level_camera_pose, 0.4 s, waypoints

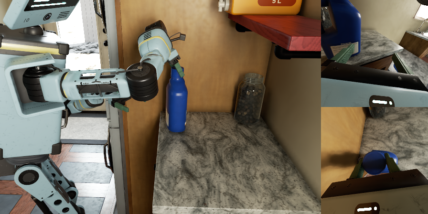R 81 341 1071, 47 87 18, 35 0 -94, 56. L -112 479 1026, 80 12 -59, -60 5 -80, 110. Camera 618, 0 43 90, 100 0 0
R520585518547587518535500406056 L472620506580512441440505420110

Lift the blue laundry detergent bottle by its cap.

R520583518547586518535500406047 L472620506580512441440504420110
